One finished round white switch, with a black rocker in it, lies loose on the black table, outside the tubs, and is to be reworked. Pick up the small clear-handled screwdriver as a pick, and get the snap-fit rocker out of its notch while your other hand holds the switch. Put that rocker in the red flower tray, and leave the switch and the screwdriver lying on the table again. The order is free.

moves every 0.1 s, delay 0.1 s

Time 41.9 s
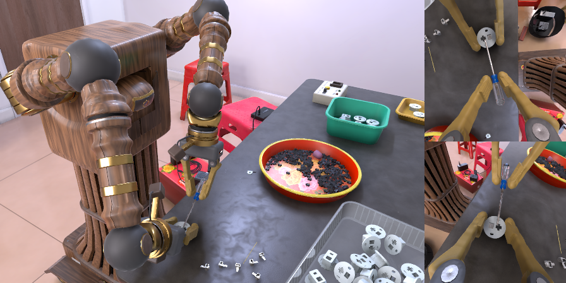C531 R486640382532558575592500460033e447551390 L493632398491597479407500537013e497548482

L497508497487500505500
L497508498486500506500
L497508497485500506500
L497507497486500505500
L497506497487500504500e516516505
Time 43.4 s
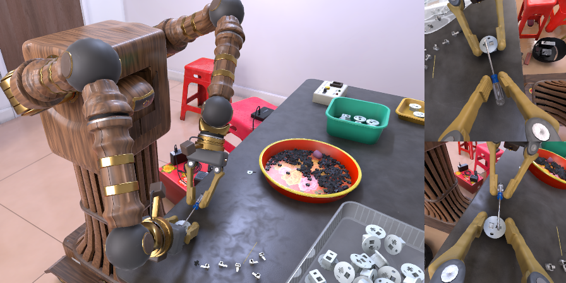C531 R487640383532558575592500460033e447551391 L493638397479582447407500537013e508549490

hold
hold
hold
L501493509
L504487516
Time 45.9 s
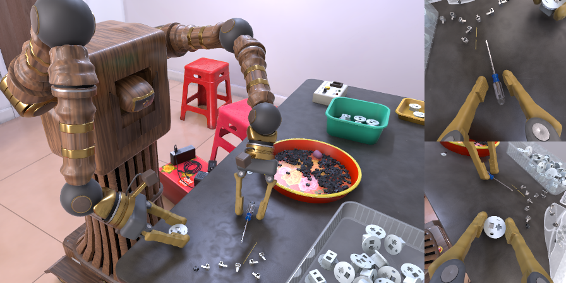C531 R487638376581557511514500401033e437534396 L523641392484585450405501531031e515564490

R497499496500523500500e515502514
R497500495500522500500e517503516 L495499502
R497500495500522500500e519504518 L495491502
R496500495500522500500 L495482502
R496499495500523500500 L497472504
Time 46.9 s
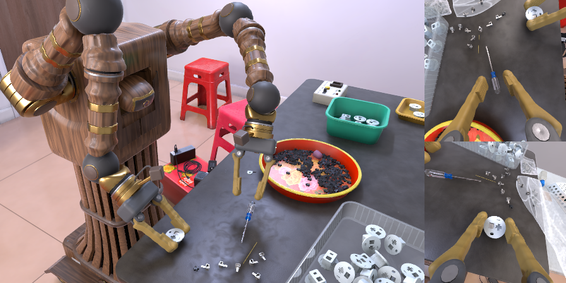C531 R485638372573558463455500411033e446532410 L521628396484585450405501531031e515553495

R499503500 L498475546
L503481550
L508488553
R499498501 L511492555
R497489502 L513494556e516503545
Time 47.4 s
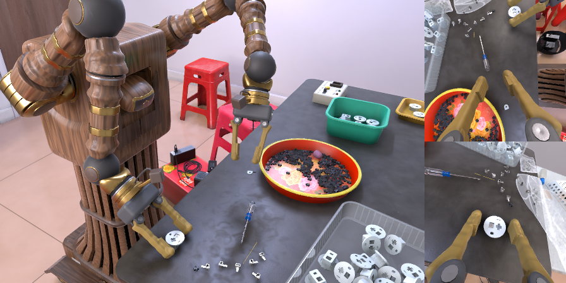C531 R485640371572558462454500411054e447534410 L522618415485585450405501531031e518540514

R495480503 L513495557e516507546
R494472503 L513495557
R494472503 L513495557
R495480502 L513494556
L513494557e506512546
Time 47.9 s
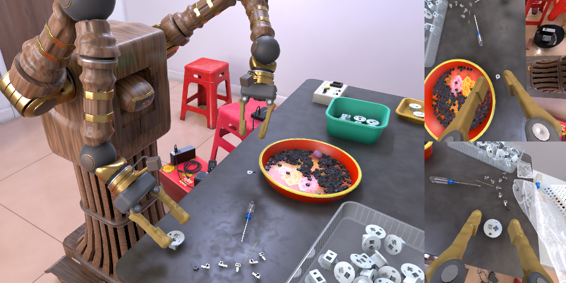C531 R484632372572558462454500411054e441526413 L528615439484585450405501531031e521537537

L513494556e504515546
L513495556e503517545
L513495557
L512494554
L508496538
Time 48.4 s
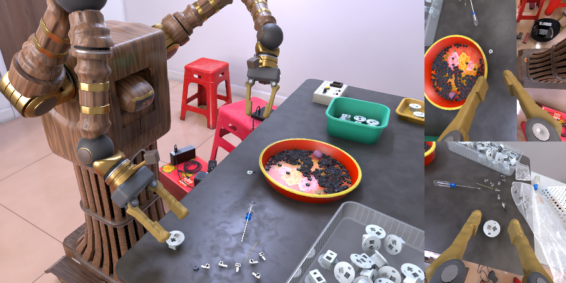C531 R483630372572558462454500411054e439524415 L534613463484585449405501531031e520540562

L504498520
hold
hold
hold
R502501498500494505468
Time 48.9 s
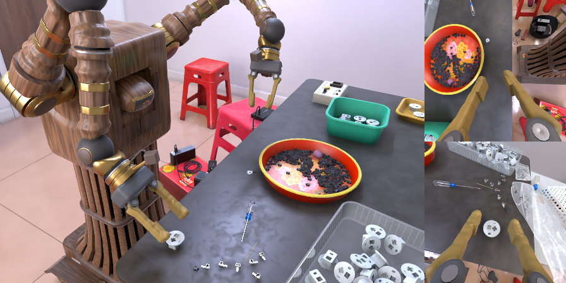C531 R483630372572558462454500411054e440524415 L537612472484585450405501531031e518543570

R505503494501489511500
R507504491501486515500
R506505490501485517500
R506505491501485517500
R505505491501485517500
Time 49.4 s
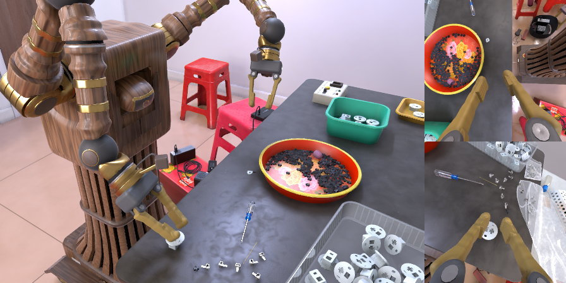C531 R486631370568569474467496406022e435522411 L537612472484585450405500531031e518542570

R504505492501486516500
R504507495502487515500e451523428
R505506494501487513500e434544408
R506502489500488513500e431565403
R504500486499487514500e451570421
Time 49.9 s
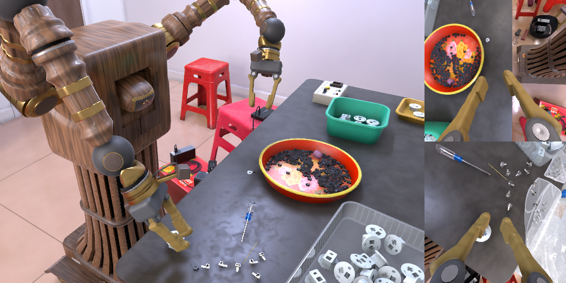C531 R489634367553584489490493401022e417524392 L537612472484585450405500531031e518543570

R503501487500486516500
R502504490502485517500
R503505492502485517500
R504505492502485516500
R504504492502485516500
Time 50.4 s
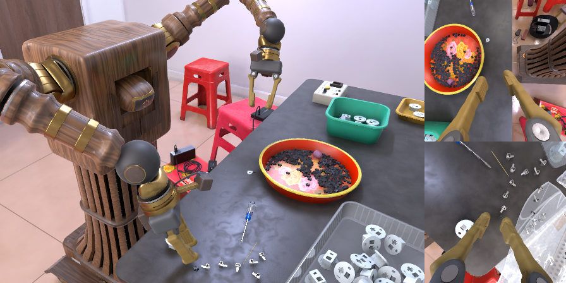C531 R491635360534594499512494401022e404545370 L537612472484585450405501531031e518543570

R504503493501487514500
R502502496501491509500
hold
hold
hold
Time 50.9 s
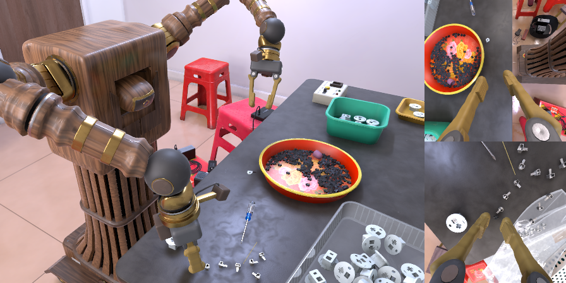C531 R493637357517598505529500404022e413551369 L537612472484585450405501531031e518542570

R498504500
R498509500
R498512500
R498511500
R498508500
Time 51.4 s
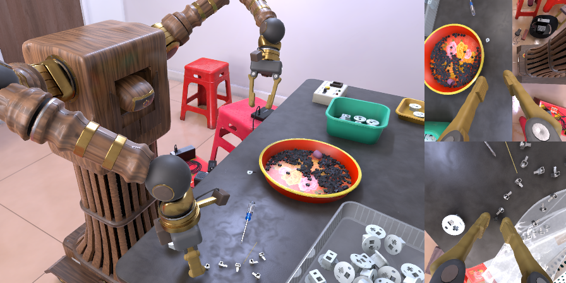C531 R493640357516598505529500404022e414552369 L537612472484585450405500531031e518542570

R498505500
R498503501
hold
R498501501500500500490
R498501501500500501490
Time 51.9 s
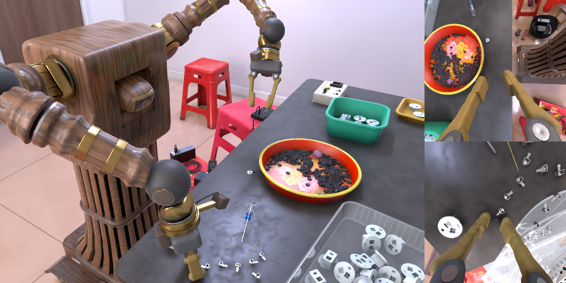C531 R493642357517598505529500404022e414553369 L537612472484585450405501531031e518542570

R498501501500500500490
R498500501500500500494
R498500501500500500492
hold
hold
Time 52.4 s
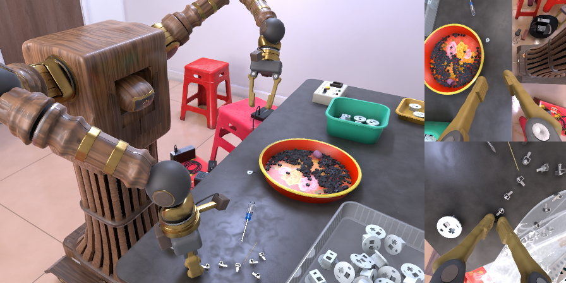C531 R493642357516599505529500404006e414553369 L537612472484585450405500531031e518542570

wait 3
R498499502
hold
hold
R498494501
R498486501
R499475501
R499468501
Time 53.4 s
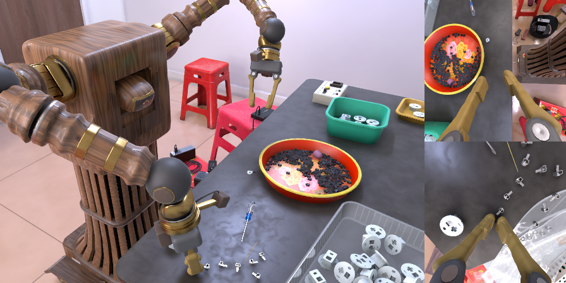C531 R493640357516599505529500404005e414552369 L537612472484585450405500531031e518542570

R499474501
hold
hold
hold
R510493513500502497500
R523488526501503494500
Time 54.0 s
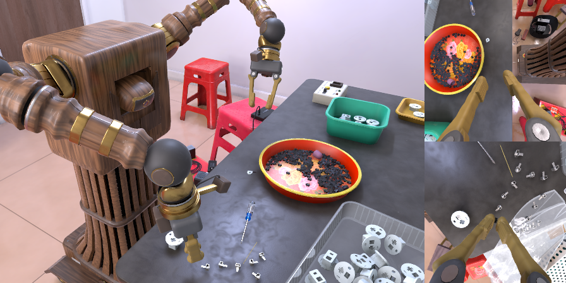C531 R493632357516599505529501404005e412549370 L537612472484585450405500531031e518542570

R534484537502504492500
R536486541502504492500e534498515
R537490543502504494500
R539493545501505495500
R541496547501505497500
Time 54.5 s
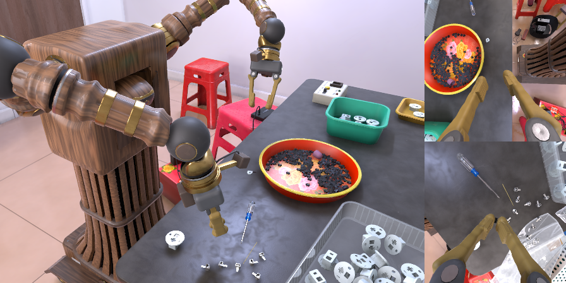C531 R507628371525597506524500403005e419545375 L537612472484585450405500531031e518543570

R542498548500505497500
R541499549500504498500
R542499549500504498500
R541499550501505498500e550515536
R541499549501505497500
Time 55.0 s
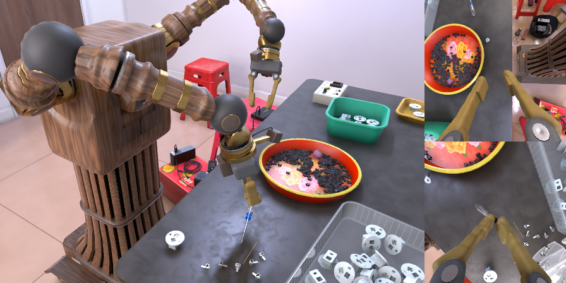C531 R526627391529596505517500401005e437544386 L537612472484585450405501531031e518543570

R541500548500505497500
R539503546500504498500
R536508543500504500500
R531514539500503501500
R526518534499503503500
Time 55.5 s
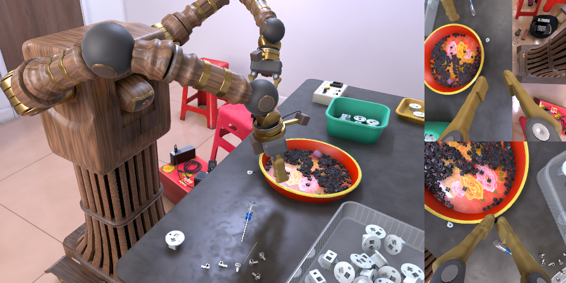C531 R544628411530595503510500401005e454548402 L537612472484585450405501531031e518543570

R521521529499502503500
R514522521
R508521514
R502516506
R499512502
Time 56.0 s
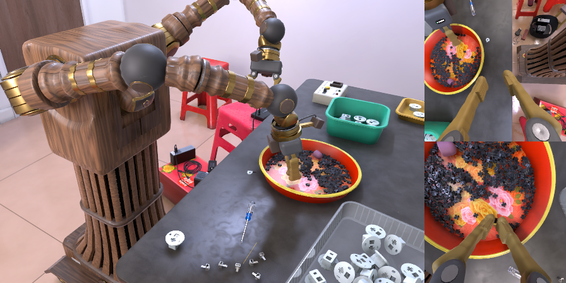C531 R554637422527596502507500400005e465561414 L537612472484585450405501531031e518543570

R497507501
R496505501500501500500
R496502501
hold
hold
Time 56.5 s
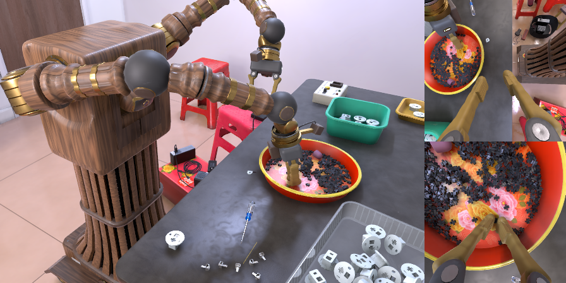C531 R555641422527596502506500400005e466563414 L537612472484585450405500531031e518543570

R497500501500500500513
hold
hold
hold
hold
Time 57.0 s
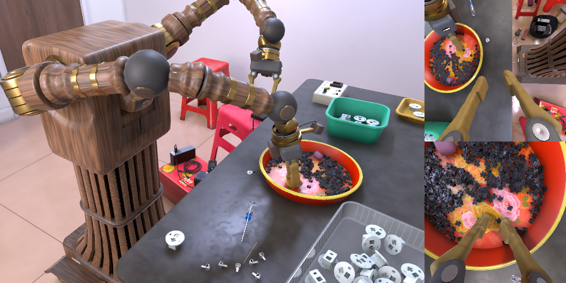C531 R555641422527596502506500400019e466563415 L537612472484585450405501531031e518543570

hold
R496496501
R497486501
R495475500
R492467499
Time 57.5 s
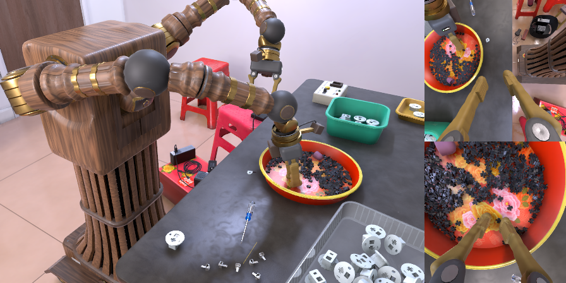C531 R555640422526596502506500400019e465563414 L537612472484585450405500531031e518543570

R483466495500500499500
R474467491500500498500
R463467486500500496500
R454467484500500496500
R449467482500500496500
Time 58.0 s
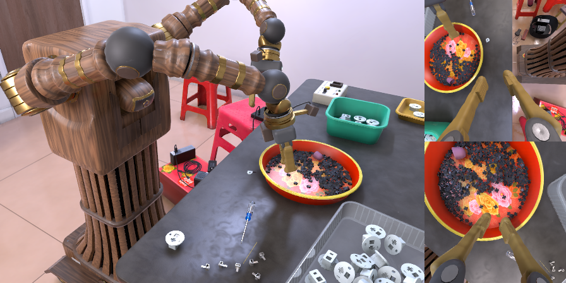C531 R548626420529596502506500400019e457549409 L537612472484585450405500531031e518543570

R448468482500500497500
R457474485500500498500
R473484491
R489493497500500500500
R497499500
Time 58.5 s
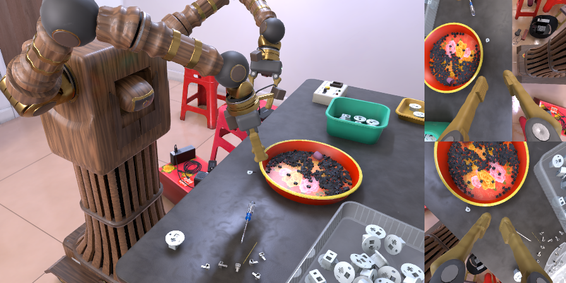C531 R529614413534594502506500400019e438533399 L537612472484585450405500531031e518543570

hold
hold
R498499501500500500540 L498499501500500500528
R498499501500500500540
R498499501500500500540
hold
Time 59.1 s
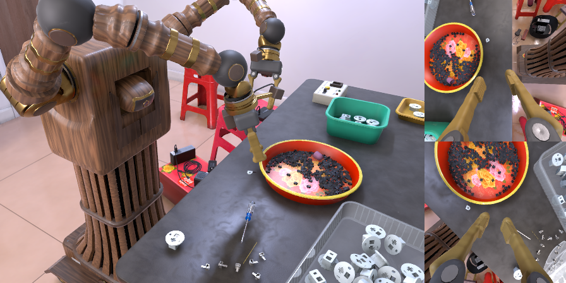C531 R528614413534594502506500400032e438533398 L537612472484585450405500531048e518543570

hold
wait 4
L499499502
hold
hold
hold
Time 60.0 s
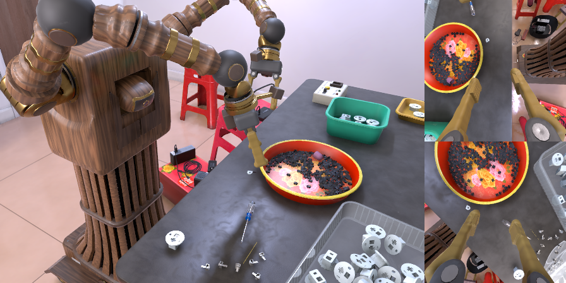C531 R528614413534594502506500400060e438533398 L537612473484585450405500531059e518543570

hold
hold
hold
hold
hold
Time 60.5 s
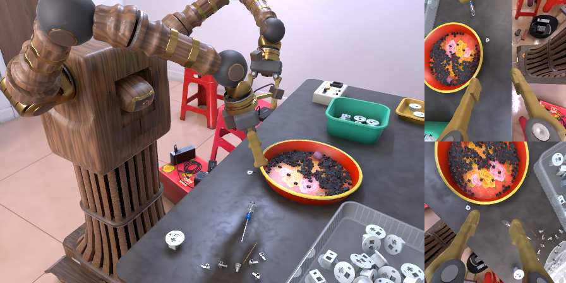C531 R528614413534594502506500400060e438533398 L537612473484585450405500531059e518543570

hold
hold
hold
hold
hold
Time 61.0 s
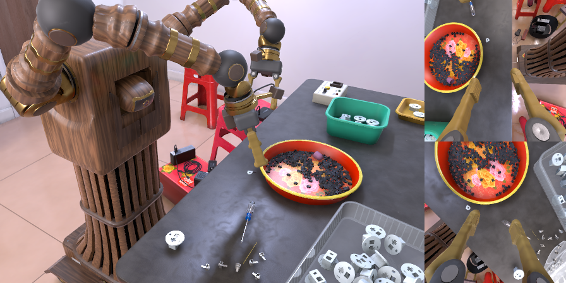C531 R528614413534594502506500400060e438533398 L537612473484585450405500531059e518543570

done
